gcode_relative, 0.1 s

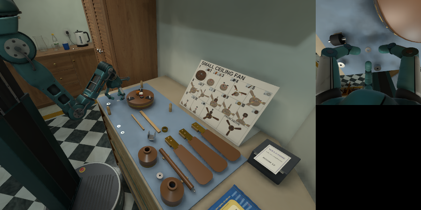R 313 296 34, 0 0 -100, -19 -98 0, 46, tips 0 -30 141, 31 18 143, -25 14 143. Base. Camera 536 -562 566, 4 81 -58, 100 -7 -2

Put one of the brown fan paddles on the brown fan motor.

G91 G1 X0.7 Y-3.8 Z6.7 A-0.9 B-1.6 C1.3 S53.9
M100 (thumb) 0.0 -1.1 0.3
M100 (index) 1.1 0.8 0.5
M100 (middle) -1.3 0.8 1.4
